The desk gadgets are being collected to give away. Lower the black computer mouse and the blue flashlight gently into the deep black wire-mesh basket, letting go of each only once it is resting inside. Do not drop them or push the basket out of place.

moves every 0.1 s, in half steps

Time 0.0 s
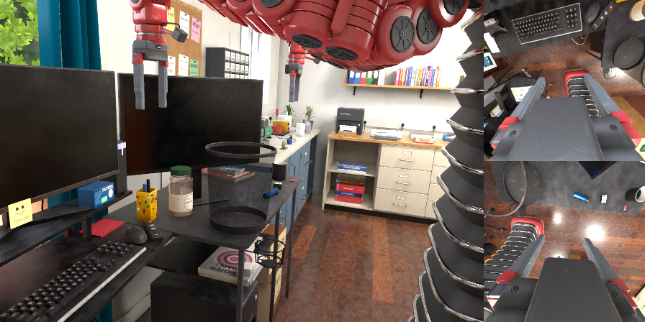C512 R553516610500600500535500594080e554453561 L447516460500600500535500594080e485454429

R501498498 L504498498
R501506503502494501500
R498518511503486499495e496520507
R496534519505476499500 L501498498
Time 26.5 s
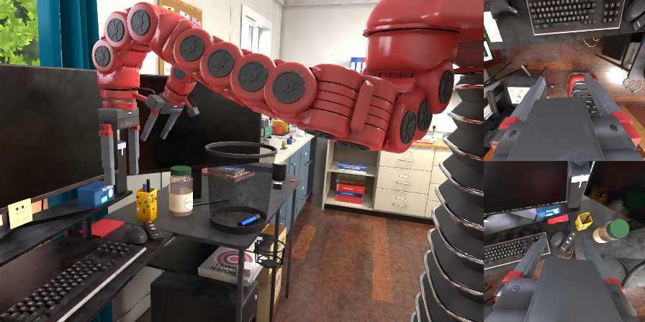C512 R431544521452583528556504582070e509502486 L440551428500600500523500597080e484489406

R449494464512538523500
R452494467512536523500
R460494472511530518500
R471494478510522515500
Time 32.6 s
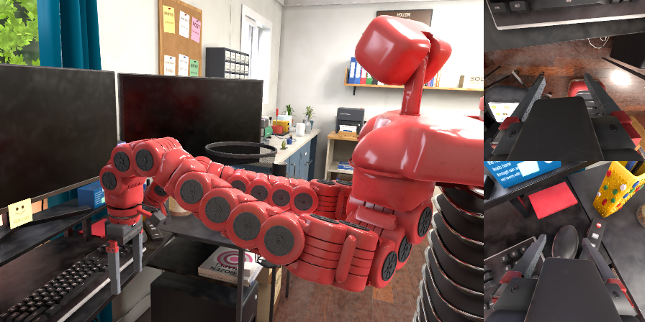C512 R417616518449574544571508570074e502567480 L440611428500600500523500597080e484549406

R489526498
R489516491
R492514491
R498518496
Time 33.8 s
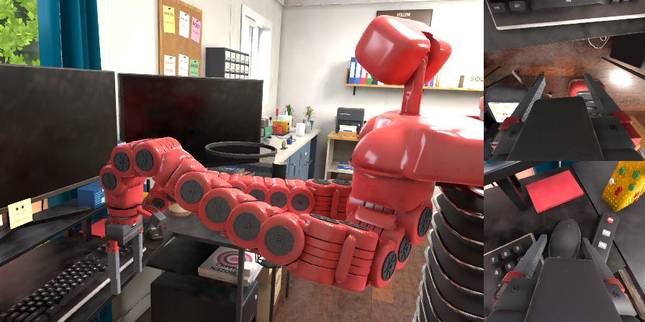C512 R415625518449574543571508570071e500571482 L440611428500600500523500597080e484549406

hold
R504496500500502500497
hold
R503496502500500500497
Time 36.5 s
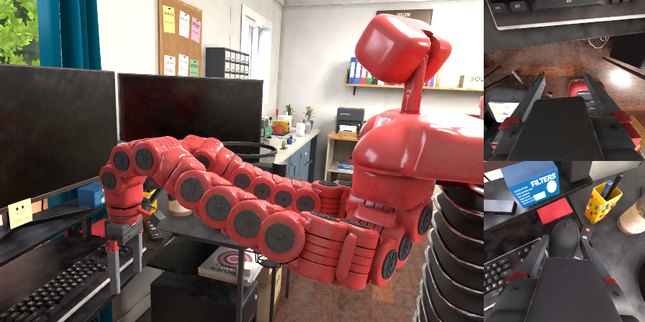C512 R422596517449574544571508570064e505561478 L440610428500600500523500597080e484548406

R502472501 L503472502
R502462501e496460502 L502462501e496466502
R503454502e496452502 L503454502e498454503
R503442502e498442503 L502444501e496442502
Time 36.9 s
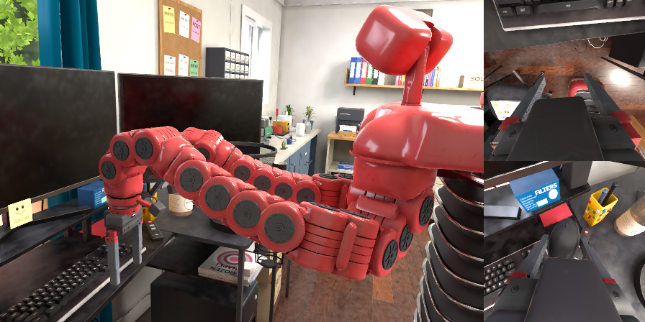C512 R422590517449574544571508570064e504555478 L440604428500600500523500597080e484543406

R504436500e496436502 L504436500e496438502
R504428500e496428502 L503428499e496434502
R502428501e496426502 L503426499e496432502
R503432502e496432502 L502432501e495436504
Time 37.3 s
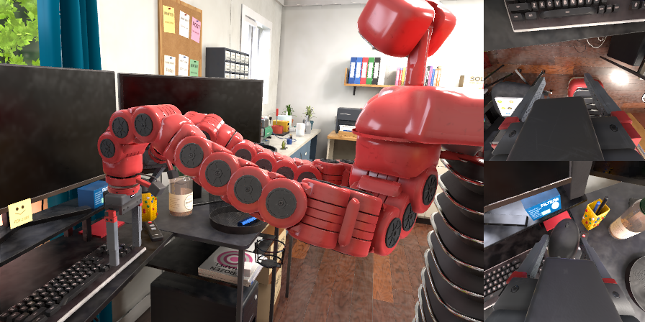C512 R422579516449574544571508570064e504545478 L440593428500600500523500597080e484533406

R503436502e496434502 L502436501e495438504
R503438502e498438503 L502440501e496440502
R503440502e496438502 L503440502e498440503
R503440502e496438502 L504440500e498440503
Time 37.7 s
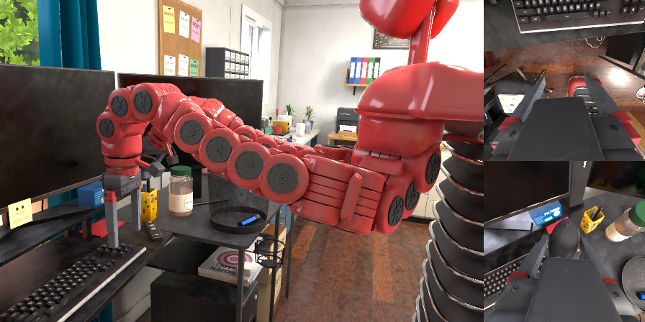C512 R422569517449574544571508570064e504535478 L440583428500600500523500597080e484523406

R503440502e496436502 L504438500e496440502
R503438499e497436501 L503438499e496440502
R504436500e497436501 L502438501e495440504
R504436500e496436502 L502438501e495438504
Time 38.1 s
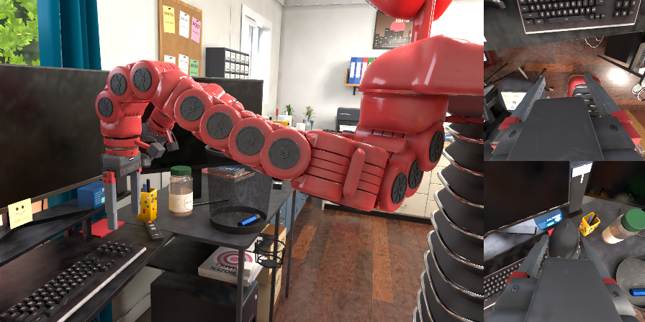C512 R422559517449574544571508570064e504525478 L440573428500600500523500597080e484513406

R503440502e498438503 L503440502e495442504
R503440502e496438502 L503440502e498440503
R503438502e496436502 L504438500e496440502
R504436500e496436502 L503438499e496438502
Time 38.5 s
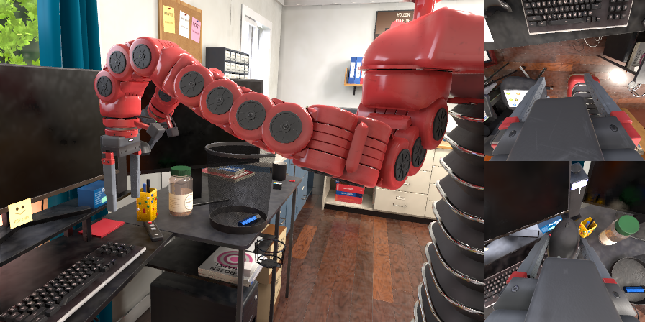C512 R422550517449574544571508570064e504515478 L440563428500600500523500597080e484503406

R504438500e496436502 L503438499e495440504
R503446502e496442502 L503446502e495446504
R503446502e496442502 L503446502e496446502
R503442502e496438502 L503442502e497442505
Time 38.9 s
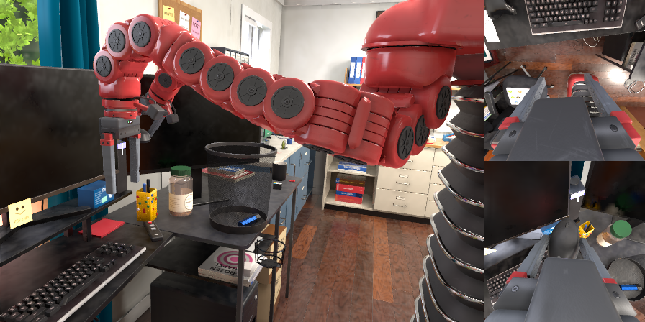C512 R422541517449574544571508570064e504506478 L440554428500600500523500597080e484494406

R504446500e496444502 L504446500e495448504
R504444500e496442502 L504444500e495446504
R503442502e496440502 L503442502e495444504
R503440502e496438502 L502440501e495442504
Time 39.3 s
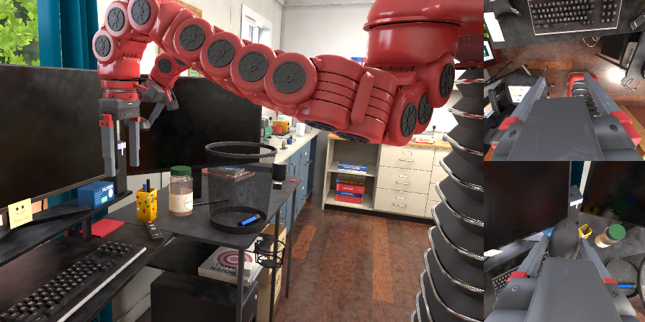C512 R422531517449574544571508570064e504497478 L440545428500600500523500597080e484485406

R503438502e496434502 L503438502e495438504
R504438500e496434502 L503438502e495438504
R504436500e496434502 L504438500e495438504
R504440500e496438502 L504442500e496442502
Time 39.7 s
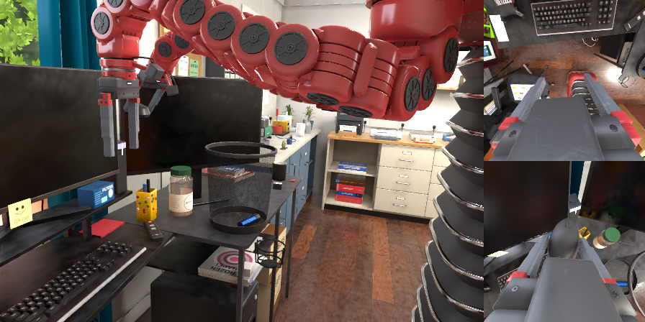C512 R422521516449574544571508570064e504487478 L440535428500600500523500597080e484475406

R503448502e498444503 L504448500e496444502
R503458502e498454503 L503456502e495454504
R503468502e500472500 L503466502e495464504
R504476500 L503478502e494476506
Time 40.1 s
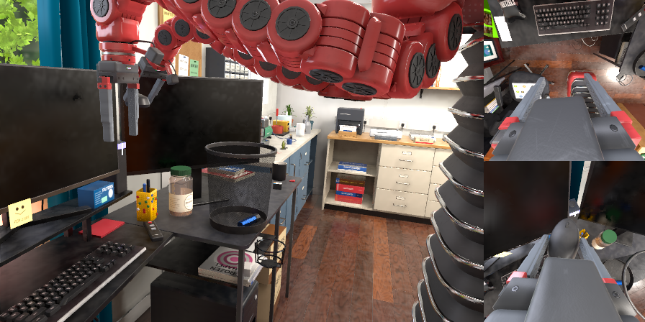C512 R422515516449574544571508570064e505480478 L440529428500600500523500597080e484467406

hold
R503490502
hold
hold
R522504522494502494500 L503494502
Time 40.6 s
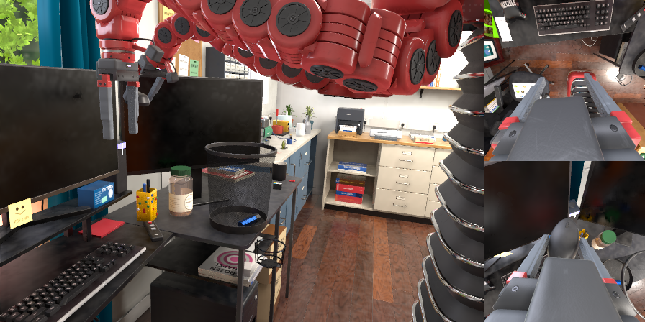C512 R422514517449574544571508570064e505479478 L440528428500600500523500597080e484466406

R542514543489506487500
R564524569483510478500
R580530586477512475497e499480578 Le495498504
R593534595475512472500e501482591 Le494498506
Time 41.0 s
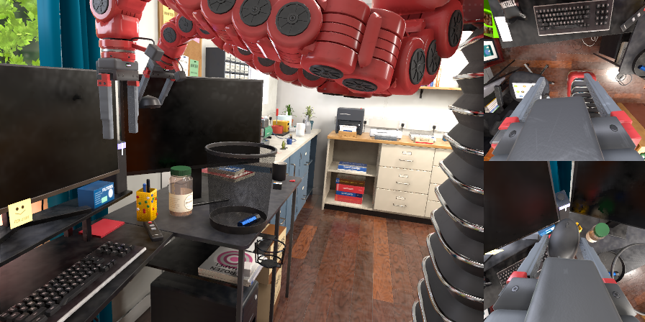C512 R430518526458582539575506566064e505477485 L440528428500600500523500597080e484466406

R601536598475512472500e507482592 Le495498504
R606538596475514472500
R608538593476514474497
R613536589476514474500
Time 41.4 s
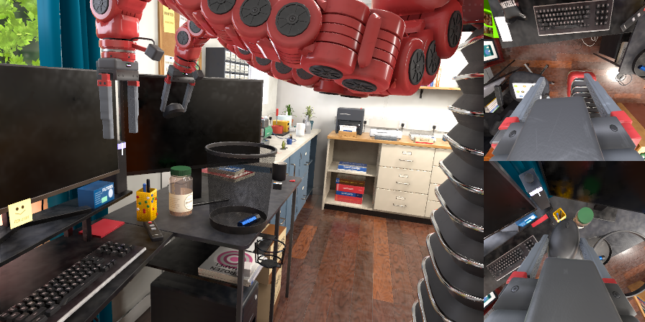C512 R447525542474592530580503560064e507475500 L440528428500600500523500597080e484466406

R611536588476514477500
R612536586478514478500
R614538587478516478500
R613538584478514478500
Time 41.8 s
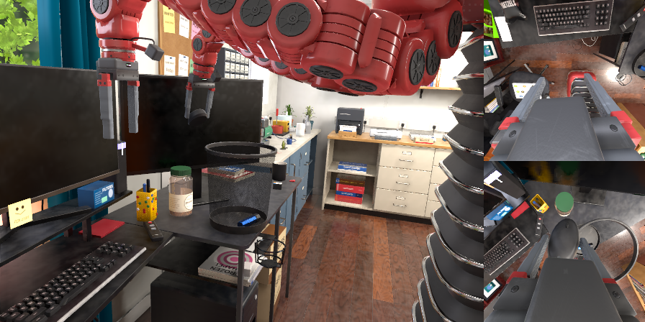C512 R465531556488597519585500553064e512474513 L440528428500600500523500597080e484466406

R610538585480514479500
R604550576482512483500
R595572564485512487500
R573600542
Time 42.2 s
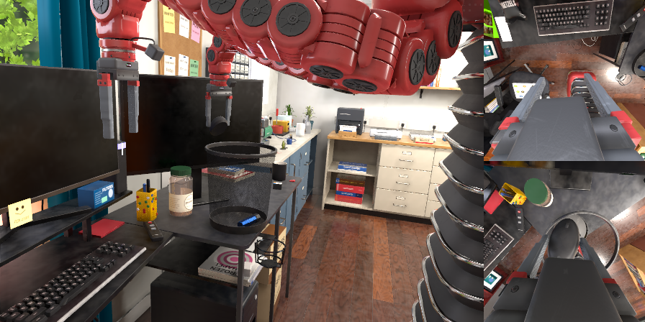C512 R482540569500600508588496547064e516474527 L440528428500600500523500597080e484466406

R551616523
R533628503499502502500e521582500 L503498499e496498502
R522632494501502505500
R518632492505500507500
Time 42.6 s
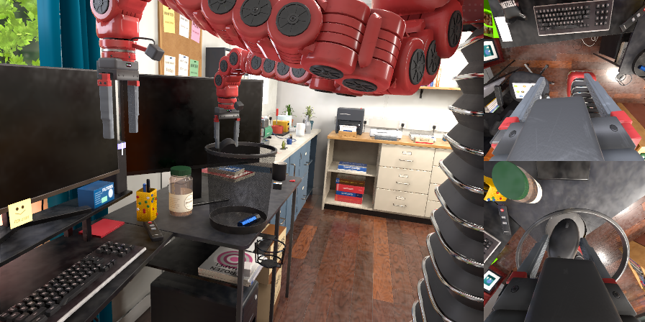C512 R489561571501600506589496545064e520486530 L440528428500600500523500597080e484466406

R515634490506500510500e516554493
R514630492507500511500e514540496
R511626488506500513500e512532507
R512626486508500514500e511538513
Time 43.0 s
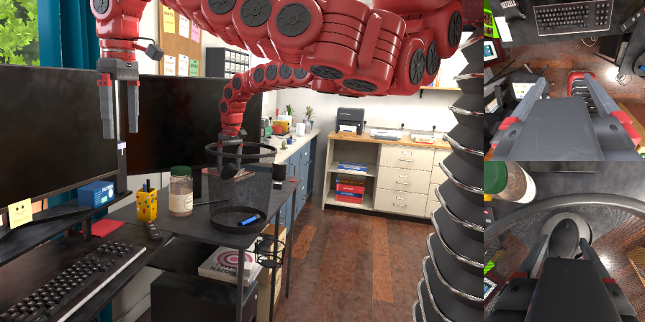C512 R491584570497600509590499544064e522494529 L440528428500600500523500597080e484466406

R513628489510500515500e509548521
R511622488510498515500e506554522
R510610490510498515500e505556519
R511588493509500512500
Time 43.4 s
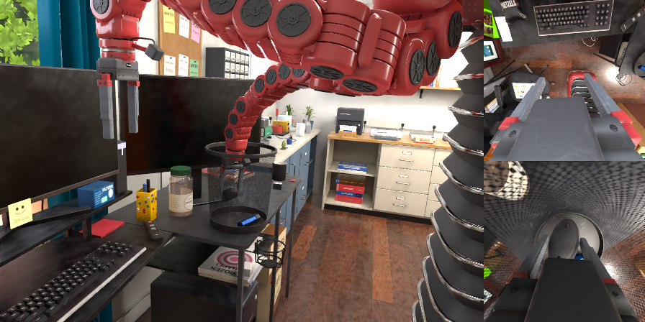C512 R492605569490599514589503545064e524502532 L440528428500600500523500597080e484466406

R511566493506500510497
R508546493505500507500
R505536496503500506500
R503530495503500506500
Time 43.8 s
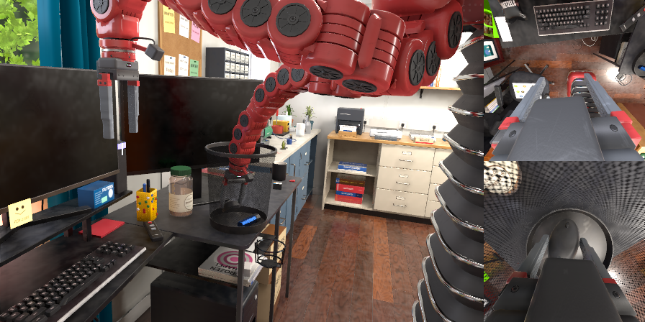C512 R494616568486598517589505545064e524508533 L440528428500600500523500597080e484466406

R505530496
R507530492501500505500e501526498
R508530493502500504500e500532493
R509526496e500528493
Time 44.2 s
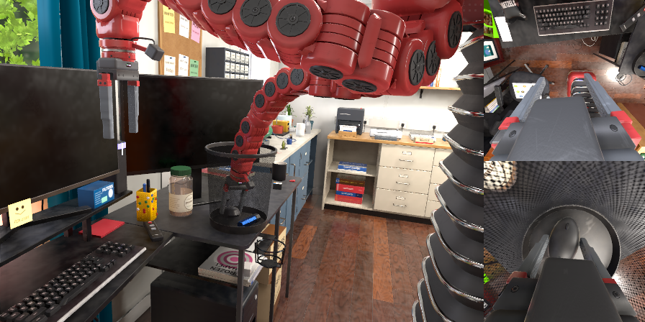C512 R494621567483597518589507545064e524512534 L440528428500600500523500597080e484466406

R506520497e497526494
R504512498501500503497e499518497
R501504498499500502497
R501502498499500502497
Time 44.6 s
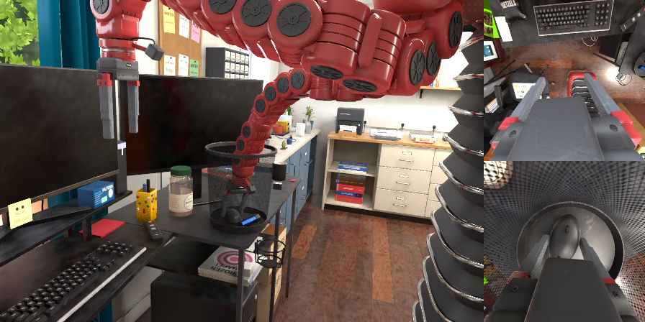C512 R495624567482597519589508545063e524515533 L440528428500600500523500597080e484466406

R501502498500500500497
R501502498500500500497
R501502498500500500497
hold
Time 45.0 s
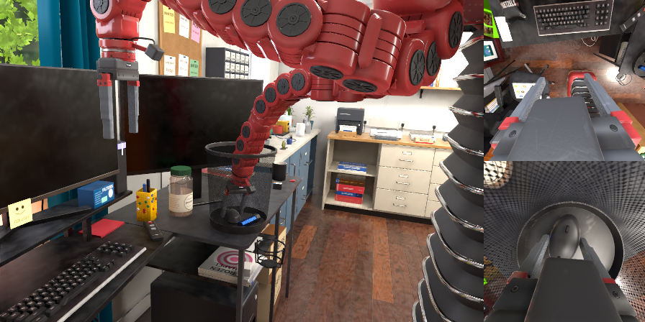C512 R495624567483597520589507545063e524516532 L440528428500600500523500597080e484466406

R501500498499500502497
hold
hold
R503502499499500502517
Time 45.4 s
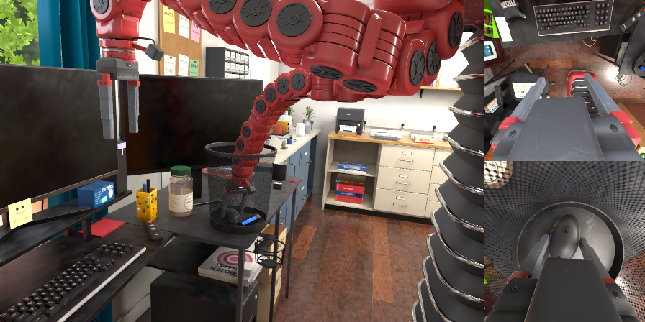C512 R495624567483597520589507545063e524516532 L440528428500600500523500597080e484466406

hold
hold
hold
R501496498
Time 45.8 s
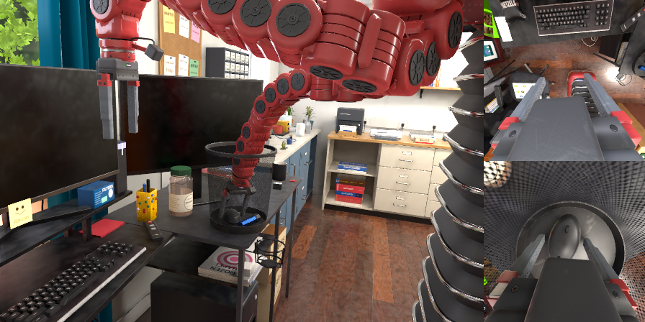C512 R495625567482596519589507545080e524516533 L440528428500600500523500597080e484466406

R500478500498500499500
R496456502498500496500
R495436504496500495500
R494426506495500493500e497448498
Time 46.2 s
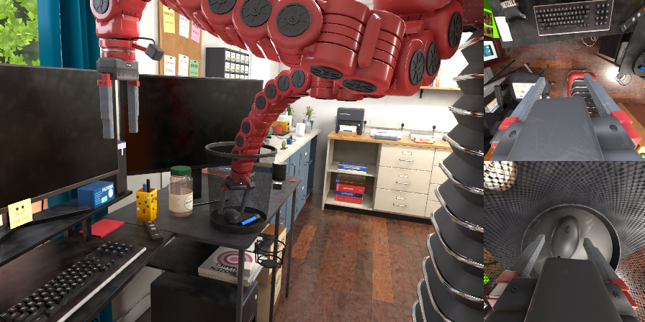C512 R494619567483597518589507545080e525512532 L440528428500600500523500597080e484466406

R495412509494500490500e494438503
R492398514493500489500e492424514
R490382513492500486500
R494374515490500485500
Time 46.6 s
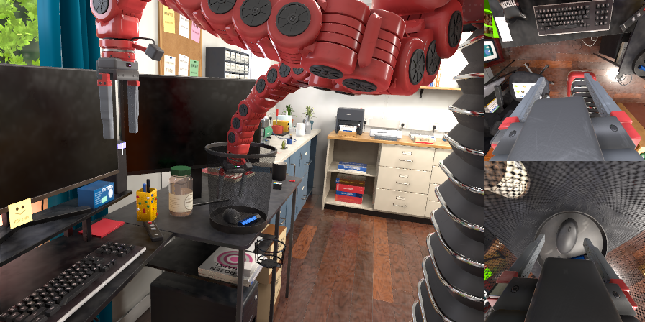C512 R493604568488598514589504545080e525500533 L440528428500600500523500597080e484466406

R489368515492500486500e483434493
R491366516492500486500e481446489
R489366515494500487500e477470480
R489364512494500487500e475474483
